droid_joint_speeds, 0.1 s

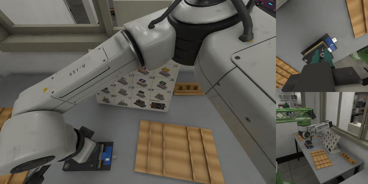R joints -10 96 -106 108 -90 73 -39, 518 368 127, 0 0 -100, -40 -91 0, 17. Torso joints 472. Base. Camera 511 197 528, 52 2 -85, 3 -100 0

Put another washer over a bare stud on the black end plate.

[-0.02, -0.07, -0.08, -0.03, -0.09, -0.06, 0.01, 0.85, 0.001, 0.000, 0.000, 0.00]
